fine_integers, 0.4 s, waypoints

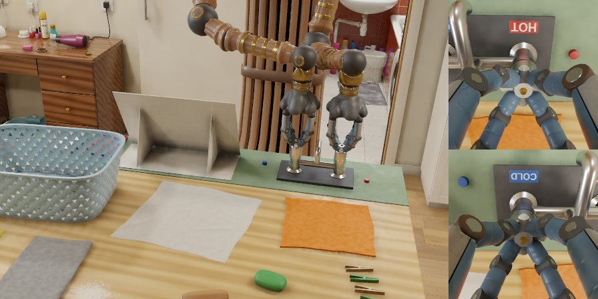R 521 191 131, 0 0 -100, 62 79 0, 19, tips 0 -19 179, 19 0 180, 0 19 180, -18 0 180. L 504 340 131, 0 0 -100, -79 62 0, 20, tips 0 20 179, 19 0 180, 0 -20 180, -20 0 179. Base. Camera 2168 461 899, -85 -27 -44, -32 95 2
52054,19099,13098,10251,29669,7,1852,0,-1911,17939,1943,-12,17981,-24,1901,18003,-1843,6,17986,50414,34007,13071,-13746,28240,-33,2040,0,1977,17898,1883,-36,18001,-36,-2023,17967,-2026,-37,17913,0,0,0

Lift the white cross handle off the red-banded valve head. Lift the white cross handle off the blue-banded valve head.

52095,19169,14576,10250,29672,3,109,0,-421,17095,-225,-13,16725,-13,-261,16757,-1,8,16800,50465,34044,14577,-13747,28243,-30,152,0,558,17201,-322,-16,16734,-74,109,16827,-196,-36,16851,1,7,-1
